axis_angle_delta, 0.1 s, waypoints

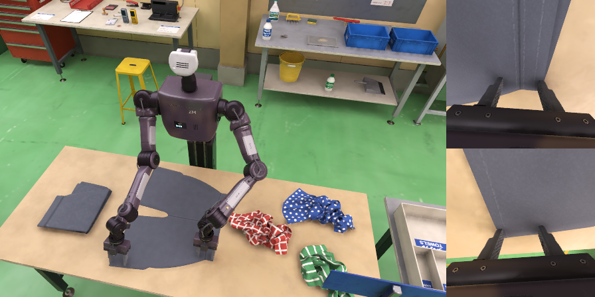R 697 -207 817, 38 0 -92, 0 100 0, 60. L 584 190 817, 26 1 -97, 0 100 0, 60. Base. Camera 1199 383 2217, -68 -13 -72, -20 98 1

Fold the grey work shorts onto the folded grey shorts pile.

right position: -0.1 0.0 -0.4; rotation: 0.17 0.99 0.04 0.4
left position: 0.0 0.0 -0.4; rotation: -0.97 0.07 -0.25 0.2; gripper: 6.0
base: -0.1 0.0 0.0
